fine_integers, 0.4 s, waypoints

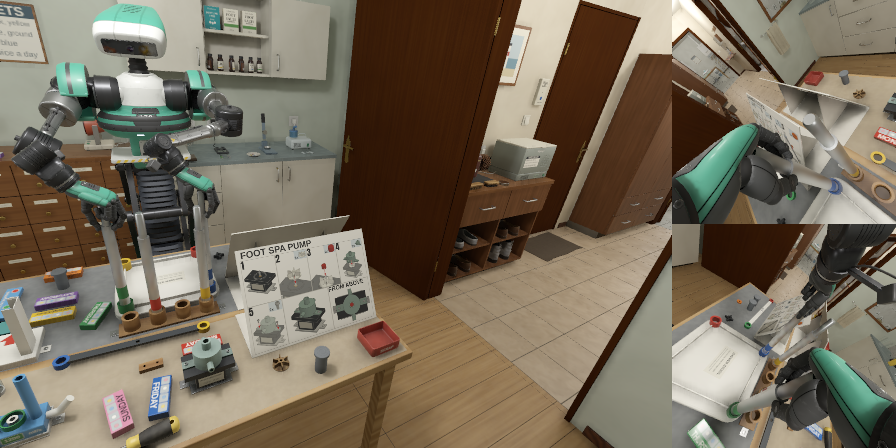R 573 -144 314, -1 -1 -100, 6 100 -1, 20, tips 14 28 124, 24 62 126, 6 63 125, -10 40 62, -21 39 56. L 570 99 316, 0 0 -100, -37 -93 0, 20, tips 17 -29 124, 24 -64 125, 6 -64 125, -10 -40 61, -20 -39 55. Base. Camera 1572 -29 772, -77 46 -44, 48 87 8
57341,-14364,31428,-888,-31339,133,1961,1419,2765,12393,2410,6179,12558,602,6273,12516,-959,3999,6231,-2059,3912,5575,56964,9937,31559,-30828,5945,13,2000,1684,-2888,12421,2413,-6375,12524,642,-6400,12532,-970,-3963,6091,-2049,-3915,5508,0,0,0

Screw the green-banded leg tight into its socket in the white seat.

57354,-14328,31370,-12772,-28670,87,446,1804,5551,11393,2110,4579,11958,576,4880,11918,-953,4090,5744,-2091,4015,5239,56933,10031,31522,-26074,17437,19,441,1777,-5776,11230,2125,-4949,12032,570,-4979,11958,-965,-4063,5709,-2060,-3938,5235,11,-15,-3
